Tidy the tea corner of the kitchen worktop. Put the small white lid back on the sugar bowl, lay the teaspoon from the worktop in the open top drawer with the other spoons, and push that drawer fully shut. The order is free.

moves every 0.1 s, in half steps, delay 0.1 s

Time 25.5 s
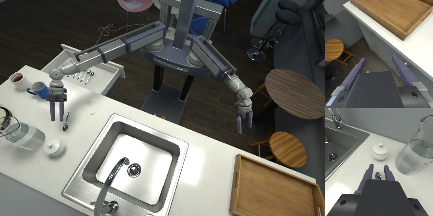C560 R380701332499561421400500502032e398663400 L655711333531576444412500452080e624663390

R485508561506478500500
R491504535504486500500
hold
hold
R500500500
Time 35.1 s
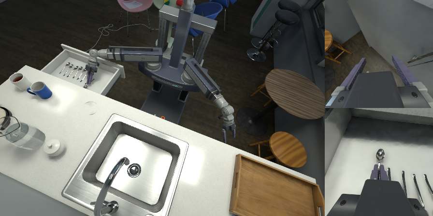C560 R376758442475572436407500537005e417712484 L655760333531577444412500452080e624712390

R500514504510500497500
R501512503508500497517
hold
R500502500
hold
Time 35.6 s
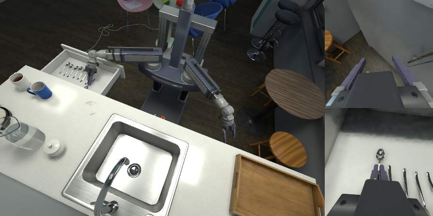C560 R376761443477578441407500536005e415712482 L655760333531577444412500452080e624712390

hold
hold
hold
hold
hold
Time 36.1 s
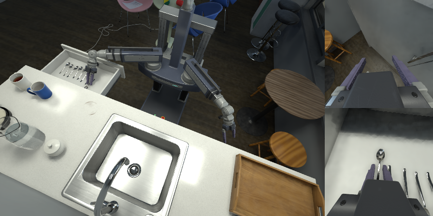C560 R376761443477578441407500536022e415712482 L655760333531577444412500452080e624712390

hold
R500496500 L500496500
R500484500e502484501 L500482500e500484500
R500464500e502466501 L500464500e499466502
R500446500e504452501 L500446500e499452502
R500436500e505448504 L500436500e496448505
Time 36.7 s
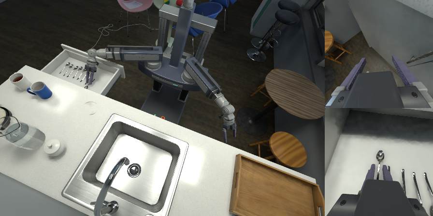C560 R376757443477578441407500536022e415710482 L655756333531576443412500452080e624710390

R500434500e505448504 L500434500e495448507
R500436500e503448503 L500436500e499448504
R500442500e502448501 L501442498e500448500
R501454498e498448493 L501454498e503448493
R501470498e498466493 L501470498e503466493
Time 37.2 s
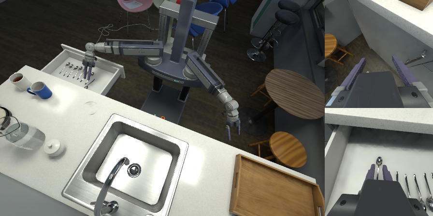C560 R376745443477576440407500536022e416697483 L655744333532575442412500452080e624697391

hold
hold
hold
L500500500
hold
R492496505497502501500
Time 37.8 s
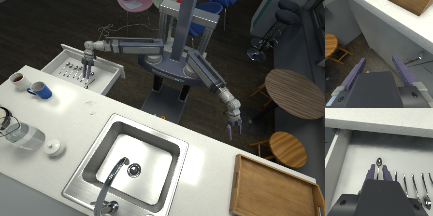C560 R376741443477578441407500536022e415693482 L655741333531577444412500452080e624693390

R476484518490504505500
R461474539484508509495
R462468571481516510500
R469470595482524508500
R480472612484530509500
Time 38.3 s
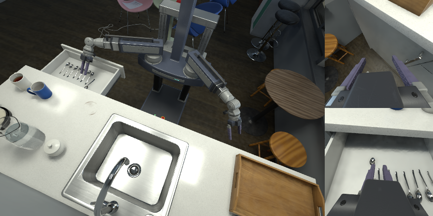C560 R370737452469570436410500543022e414693490 L655741333531577444412500452080e624693390

R488476615488532508500
R494478620490534509495
R498480621491534507500
R500480622491534507497
R502482623493534506500
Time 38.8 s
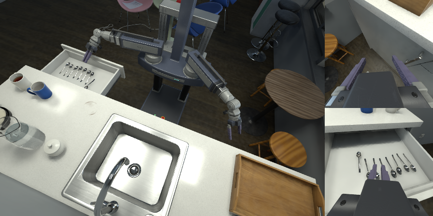C560 R368732480449562440424500565008e423693510 L655741333531577444412500452080e624693390

R502484623493536506497
R503484619495536507500
R504486611495534507500
R505488598498528506500
R503490576498522506500
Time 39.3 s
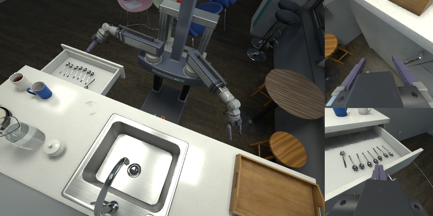C560 R369728508431556454444500583000e434693525 L655741333531577444412500452080e624693390

R501492552499516504500
R501496526
hold
hold
hold
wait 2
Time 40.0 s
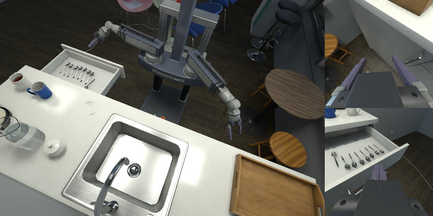C560 R369727517426554460452500588000e437693530 L655741333531577444412500452080e624693390

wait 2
R501502498 L499502497
R501512498e501514498 L499514497e500514500
R499530497e501532498 L500530500e500532500
R499548497e499544497 L500548500e501544498
R499560497e496552499 L500560500e504552495
R500564500e496552499 L499564497e503552493
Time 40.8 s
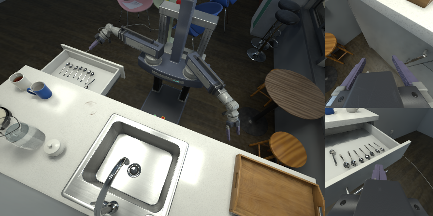C560 R369733517427555460452500588000e437698530 L655747333531577444412500452080e624698390

R500560500e498552499 L501562498e502552494
R500552500e502552501 L500552500e499552502
R501534498e504544500 L500536500e497544507
hold
hold
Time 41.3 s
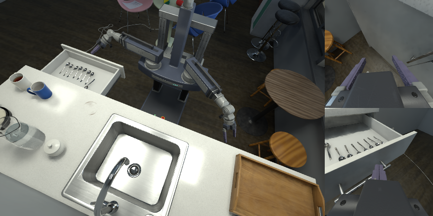C560 R369744517427555460452500588000e437710530 L655758333531577444412500452080e624710390

hold
hold
hold
R493506484501498496500
R487514467505496493500
R481520456505494491500
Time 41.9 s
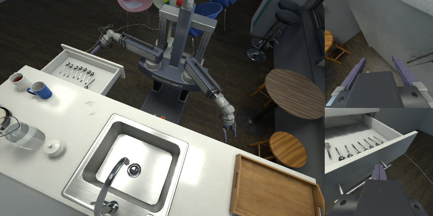C560 R369745515427555459451500587000e437710529 L655758333531576443412500452080e624710390

R480518452505492491500
R477512442503490493500
R471506425501488496500
R463504406501486498500
R460502399500484500500
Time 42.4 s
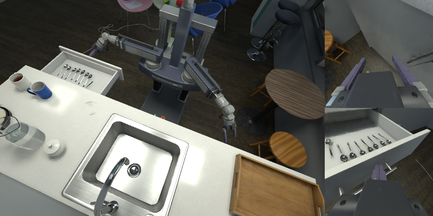C560 R364748503433560456446500584000e430710522 L655758333531576443412500452080e624710390

R458502394500482500500
R458500392500482500500
R458500392500482500500
R460500392500482500500
R460500392500484500500
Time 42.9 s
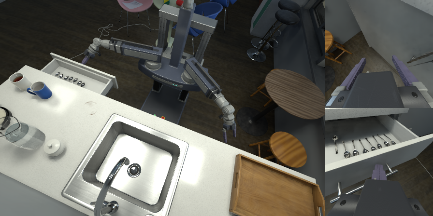C560 R354748479440560448435500576000e418710508 L655758333531576443412500452080e624710390

R460500392500484500500
R460500392500482500500
R460498392500482500500
R460498392498482499500
R460498392498484499500
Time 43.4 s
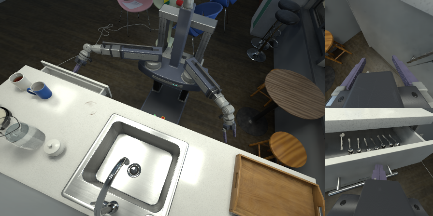C560 R345748454447561441425500567000e404710493 L655758333531576443412500452080e624710390

R461498395500482500500
R461498395500482500500
R465498403500484500500
R468498410500486500500
R473498425500488500500
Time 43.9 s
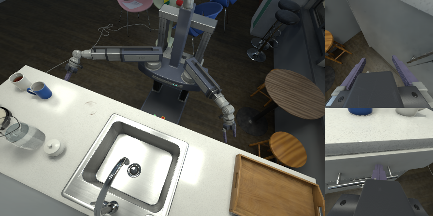C560 R336749431455561434417500556000e390710477 L655758333531576443412500452080e624710390

R479498443500490500500
R488498465
hold
hold
hold
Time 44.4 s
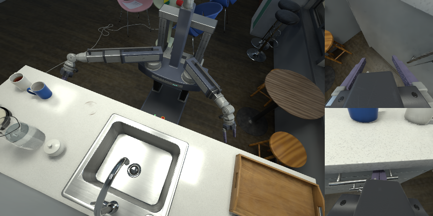C560 R332749422459561432414500552000e383710468 L655758333531576443412500452080e624710390

hold
R512498520
R525502542501500498540
R540504569503500499540
R547506578503500497540
R548506581503502497540
